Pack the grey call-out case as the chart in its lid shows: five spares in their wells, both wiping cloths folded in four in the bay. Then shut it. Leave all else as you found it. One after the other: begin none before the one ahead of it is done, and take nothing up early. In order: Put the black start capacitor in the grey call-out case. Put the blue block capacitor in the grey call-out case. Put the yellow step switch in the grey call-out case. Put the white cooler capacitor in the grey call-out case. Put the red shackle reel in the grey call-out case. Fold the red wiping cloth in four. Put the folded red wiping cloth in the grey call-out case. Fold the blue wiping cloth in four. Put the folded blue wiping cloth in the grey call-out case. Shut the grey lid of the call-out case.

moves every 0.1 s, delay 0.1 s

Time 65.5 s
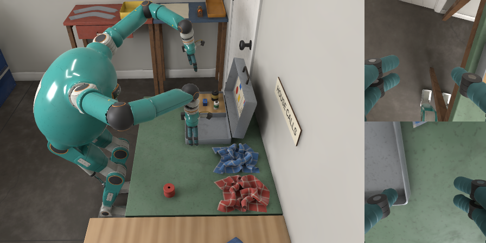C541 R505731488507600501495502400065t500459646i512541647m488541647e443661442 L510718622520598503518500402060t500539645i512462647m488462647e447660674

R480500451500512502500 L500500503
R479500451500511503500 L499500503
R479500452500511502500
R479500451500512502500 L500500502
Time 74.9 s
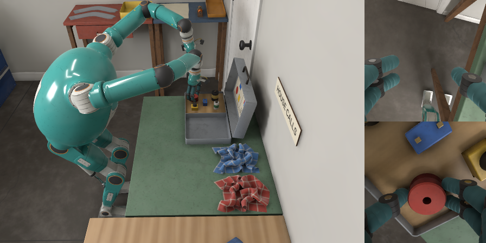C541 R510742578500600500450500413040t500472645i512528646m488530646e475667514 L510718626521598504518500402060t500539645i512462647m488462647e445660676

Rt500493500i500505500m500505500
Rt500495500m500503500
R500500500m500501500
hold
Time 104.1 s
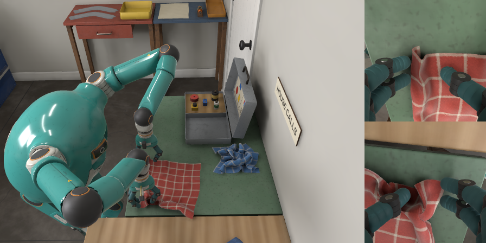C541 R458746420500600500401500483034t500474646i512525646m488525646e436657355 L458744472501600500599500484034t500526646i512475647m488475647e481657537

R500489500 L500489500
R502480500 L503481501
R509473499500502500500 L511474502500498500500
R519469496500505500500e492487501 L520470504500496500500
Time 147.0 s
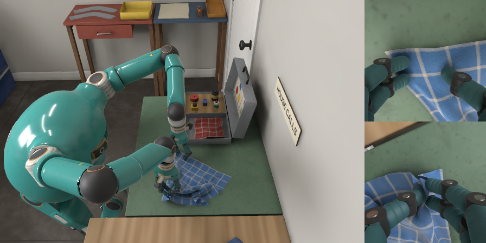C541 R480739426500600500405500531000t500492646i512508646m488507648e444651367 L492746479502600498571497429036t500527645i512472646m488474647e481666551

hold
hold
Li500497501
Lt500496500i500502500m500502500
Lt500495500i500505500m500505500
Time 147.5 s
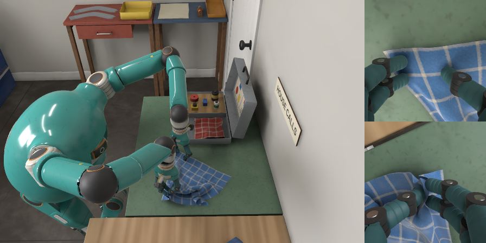C541 R480739426500600500405500531000t500492646i512508646m488507648e444651367 L492746479500600500571500429037t500527645i512472647m488473647e481666550

Lt500495500i500506500m500506500
Lt500495500m500505500
Lt500495500i500505500m500505500
Lt500495500i500505500m500505500
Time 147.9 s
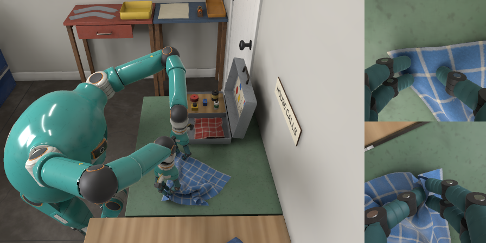C541 R480739426500600500405500531000t500492646i512508646m488507648e444651367 L492746480500600500571500429024t500520645i512476647m488481647e481666550

Lt500495500i500505500m500505500
Lt500495500i500505500m500505500
Lt500495500i500505500m500505500
Lt500495500m500504500
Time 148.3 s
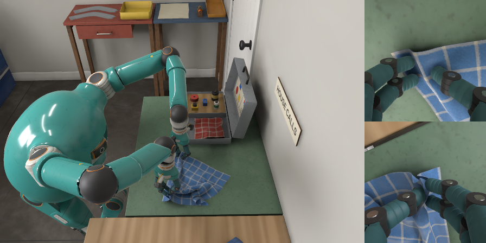C541 R480739426500600500405500531000t500492646i512508646m488507647e444651367 L492746480500600500571500429014t500515646i512481646m488486646e481666550

Lt500495500i500504500m500504500
Lt500495500i500504500m500504500
Lt500495500i500504500m500504500
Lt500495500i500504501m500504501
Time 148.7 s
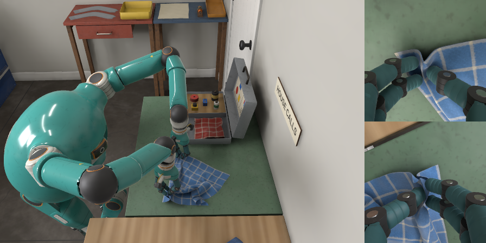C541 R480739426500600500405500531000t500492646i512508646m488507647e444651367 L492746479500600499571499429004t500509646i512486646m488491646e481666550

Lt500494499i500504500m500504500
Lt500494499i500505500m500505500
Lt500498499i500505500m500506500
Li500506500m500503500
Li500506499m500501499
Li500507499
Lt500495498i500503499m500504499
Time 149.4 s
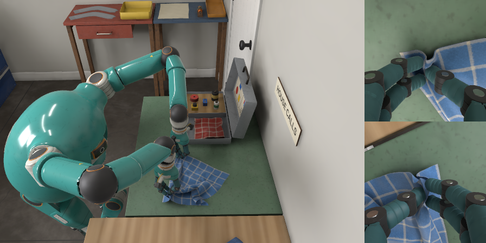C541 R480739426500600500405500531000t500492646i512508646m488507647e444651367 L492746480500600500571500429000t500509646i512490647m488494647e481666551

Lt500492497i500505498m500507498
Lt500489495i500507497m500509497
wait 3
R510503498500497500500
R519506497500494500500
R522508497500494500500
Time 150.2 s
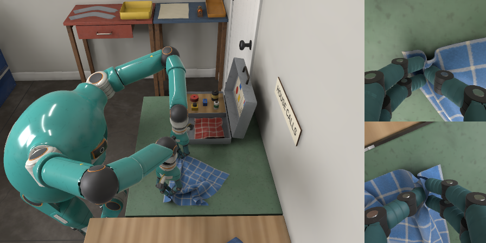C541 R483740426500600500404500528000t500492646i512508646m488507647e445652367 L492746479500600499571499429000t500508646i512491647m488494647e481666550

R522508497500495500500
R520508498500496500500
R518508498
R517509498
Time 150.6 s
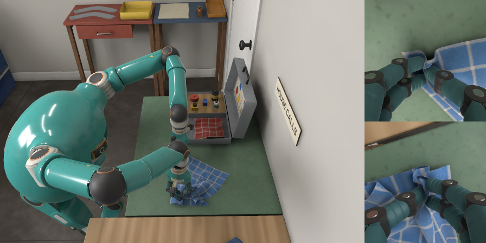C541 R492744424500600500402500522000t500492646i512508646m488507648e449657370 L492746479500600499571499429000t500508646i512491647m488494647e481666551

R516509498
R510506499
hold
hold
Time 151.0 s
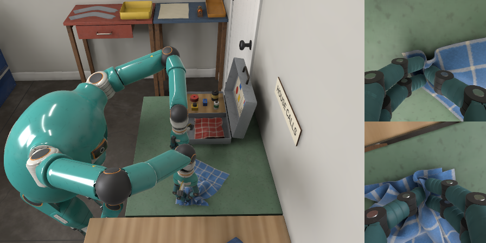C541 R497746424500600500402500522000t500492646i512508646m488507648e451659372 L492746479500600499571499429000t500508646i512491647m488495647e481666551

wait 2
Rt500507496i500497498m500494496
R501499500t500496499i500505500m500504499
Rt500485499i500515500m500515499
Rt500481500i500518501m500518500
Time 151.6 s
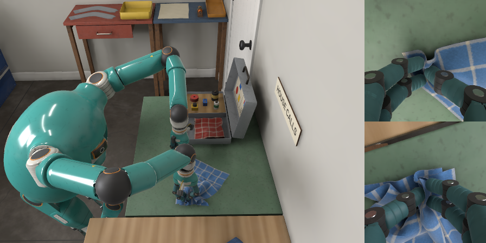C541 R497746424500600500402500522002t500491645i512510646m488509647e451659372 L492746479500600499571499429000t500508646i512491647m488494647e481666550

Rm500515500
R500498500m500508500
R500492500
R500485500
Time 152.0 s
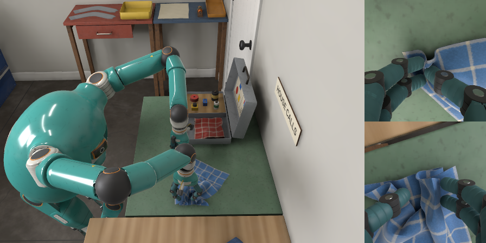C541 R497744424500600500402500522035t500473645i512526647m488526647e451658372 L492746479500600499571499429000t500508646i512491647m488494647e481666551

R496481500e493488498
R490479499501499500500e490486495 Le500498498
R477478497500496500500
R464478496500492500500
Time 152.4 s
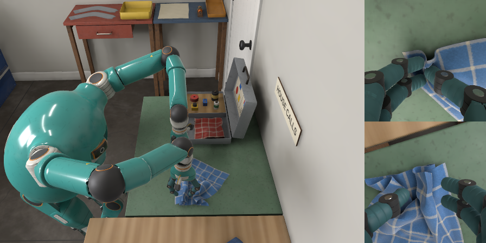C541 R494736424501600500402500520036t500473645i512526647m488526647e448654370 L492746479500600499571499429000t500508646i512491647m488495647e481666550

R457479495500491500500
R456479495500491501500
R456480495500492501500
R459482496500492501500e475489485
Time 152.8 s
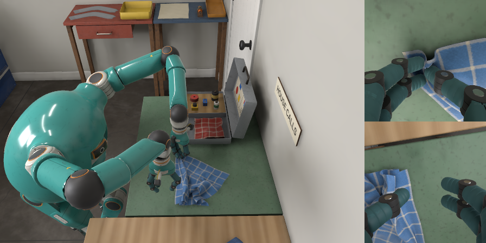C541 R473726421501600500400501506036t500473645i512526647m488526647e435648359 L492746479500600499571499429000t500508646i512491647m488494647e481665550

R475489497
R492496499
hold
hold
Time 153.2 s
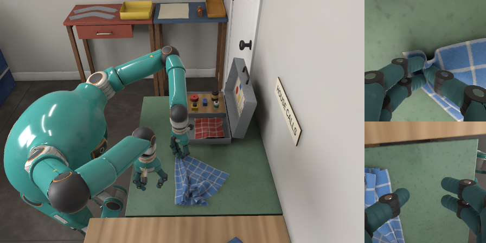C541 R466723421501600500400501502036t500473645i512526647m488526647e430646357 L492746479500600499571499429000t500508646i512491647m488495647e481665550

hold
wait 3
R501500501
hold
hold
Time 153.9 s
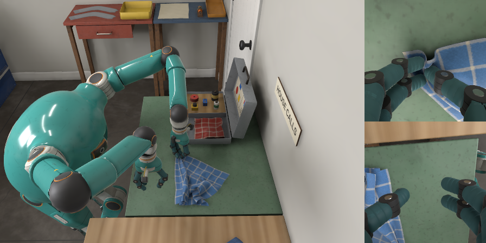C541 R466723421500600500400500502036t500473645i512526647m488526647e431646358 L492746479500600499571499429000t500508646i512491647m488495647e481665550

hold
R518511503499501490500
R536521506499503480500
R543524507499504477500
R543524506498504476500
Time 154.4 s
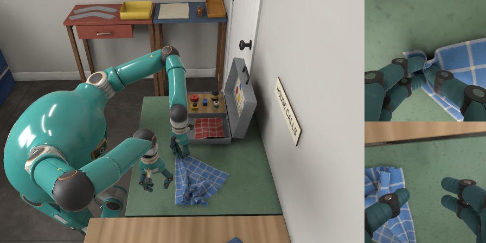C541 R474727422514599499401514504036t500473645i512526647m488526647e433646359 L492746479500600499571499429000t500508646i512491647m488495647e481665550

R539525506499503478500
R532526506499502481500e521513514
R519526504500502488500e517513511
R508525502e513514507
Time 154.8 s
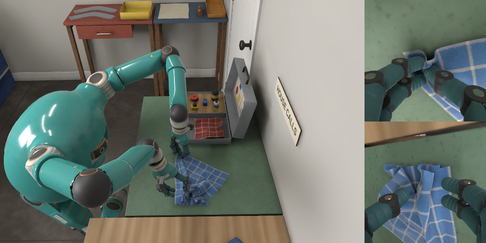C541 R492739425545589495411545508036t500473645i512526647m488526647e444652366 L492746479500600499571499429000t500508646i512491647m488495647e481665550

R502521500500500499500
R501514500
R500508500
hold
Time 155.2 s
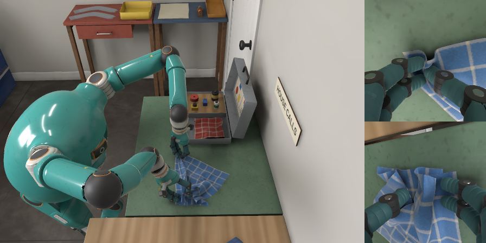C541 R493746426547588495412547508035t500473645i512525646m488525646e446656367 L492746479500600499571499429000t500508646i512491647m488495647e481665550

Rm500503501
Ri500504501
Rm500504501
Ri500505501m500505502
R497504499m500506502
R492504500i500506502
R486504500m500507502
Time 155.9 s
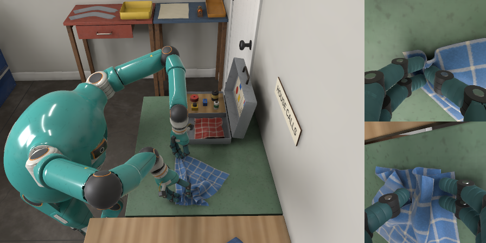C541 R492746426547588496412547508033t500473645i512523646m488523646e446656366 L492746479500600499571499429000t500508646i512491647m488495647e481665550

R481504501500500501500i500507502m500508502
R478504501500500503500i500508502m500509502e499498501
R477505501500500506500i500509502m500510502e498495499
R477505501501500511500e497495500
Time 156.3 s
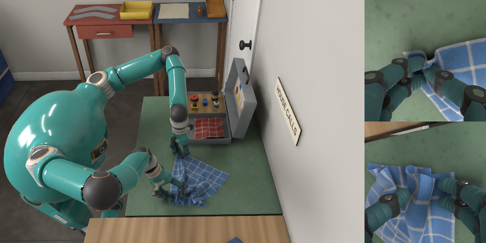C541 R484746426545589496411546508033t500473645i512523646m488523646e445655366 L492746479500600499571499429000t500508646i512491647m488495647e481665550

R479506501501500514500i500510502m500511502e498497500
R483507500501500516500i500511503m500512503
R486507500501500518500
R489508500501500518500i500512503m500513503
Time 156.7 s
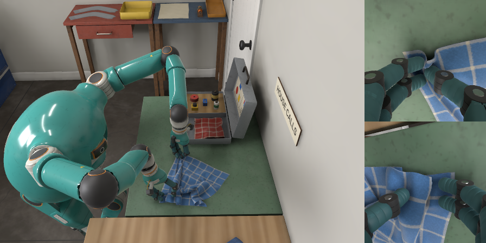C541 R477747427530595497405530509033t500473645i512523646m488523646e444653365 L492746479500600499571499429000t500508646i512491647m488495647e481665550

R491508500501500517500i500512502
R494508499501500516500m500513502
R498508499501500513500i500512502
R499507499501500508500i500510502m500512502
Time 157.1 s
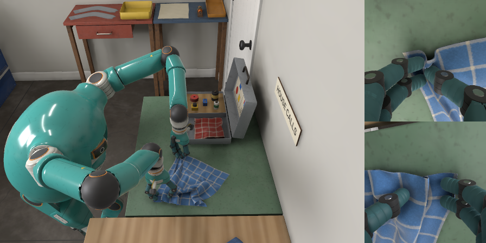C541 R474748427505600500401505509037t500473645i512527646m488526646e446656366 L492746479500600499571499429000t500508646i512491647m488495647e481665550

hold
Rt500501500i500505501m500506501
Rt500505499i500497500m500497500
Rt500509498i500493499m500493499
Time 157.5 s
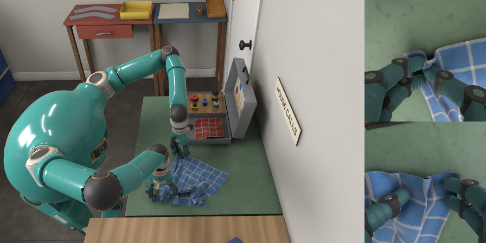C541 R474748427500600501400500509038t500473645i512529647m488529647e446656366 L492746479500600499571499429000t500508646i512491647m488495647e481665550

Rt500510497i500491498m500491498
R500505499t500506498m500494499
Rt500502500i500496500m500497500
Rt500499501i500499501m500500501
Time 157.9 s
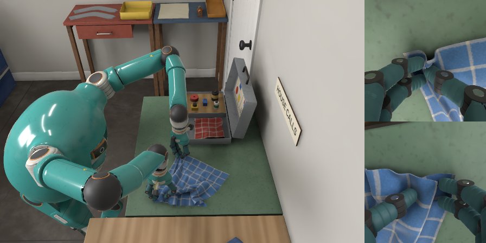C541 R473749427500600501400500509021t500483643i512521645m488521645e446657366 L492746479500600499571499429000t500508646i512491647m488495647e481665550

Rt500498501i500500501
R502503499t500496502i500502502m500503502
R503502499t500486502i500512502m500512502
R504502499t500474502i500523502m500523502
R504503499t500472500i500526501m500527501
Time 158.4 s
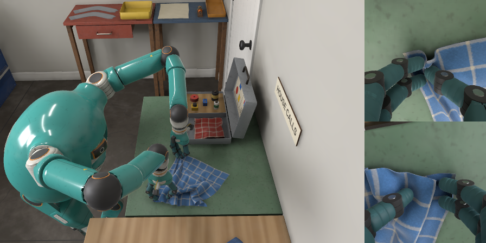C541 R474748427500600501400500509034t500474645i512525646m488525646e446656366 L492746479500600499571499429000t500508646i512491647m488495647e481665550

R502503499499500500500i500525500m500526500
R502504498i500521499m500522499
R502504498i500515499m500518499
R502503498i500510499m500516499e501498503
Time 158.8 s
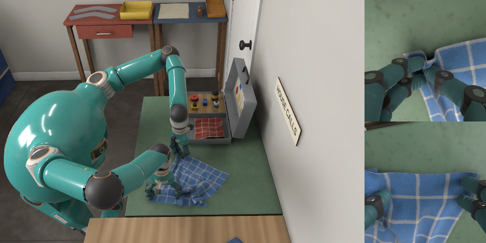C541 R476748427500600500400500510080t500452645i512552646m488547646e447657366 L492746479500600499571499429000t500508646i512491647m488495647e481665550

R502503498t500496500
R502503499t500495500i500501500m500512499
R502503499i500494501
R503503499t500493500i500492501m500510500
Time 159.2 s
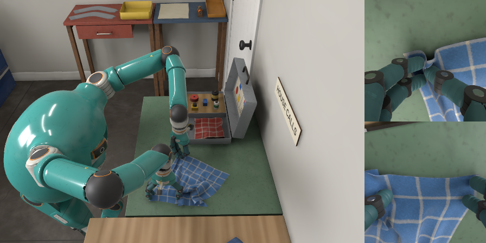C541 R476748427500600500400500510084t500453645i512557646m488552646e447656367 L492746479500600499571499429000t500508646i512491647m488495647e481665550

R504502499t500498501i500496501m500500501
R504502498t500504500i500494501m500492501
R504503498t500510500i500491501m500487501
R504503499t500513499i500488501m500485500
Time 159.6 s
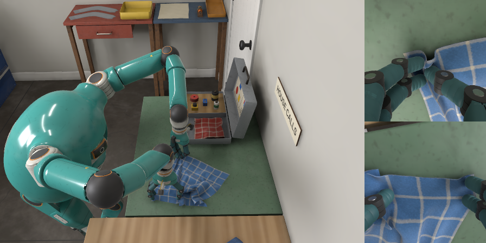C541 R478748427499600500400499510076t500457645i512552647m488549646e447657367 L492746479500600499571499429000t500508646i512491647m488495647e481665550

R504503499t500508499i500491500m500488500
Rt500506499i500490500m500488500
Ri500491500m500491500
Rt500502500m500493500
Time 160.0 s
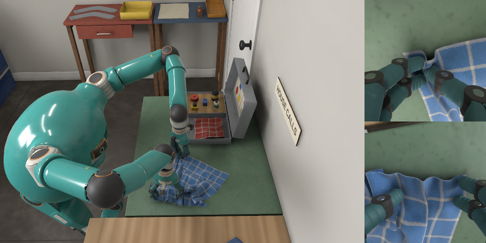C541 R478748427499600500400499509057t500467644i512543647m488538646e447657367 L492746479500600499571499429000t500508646i512491647m488495647e481665550

hold
Rm500496500
R502502499t500502500i500494500m500495500
R501498499t500509499i500489499m500490499
R500493500500500498500t500517496i500483498m500485498
